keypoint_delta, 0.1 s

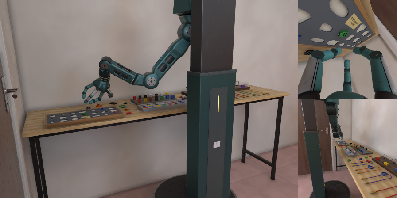R -364 317 1333, -71 70 -6, -56 -62 -54, 36, tips 0 -26 153, 23 13 153, -23 13 153. Base. Camera 426, -1 24 97, 100 3 0

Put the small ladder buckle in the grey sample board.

R485490497514507510529534491t500500500i500500500m500500500 B500500500
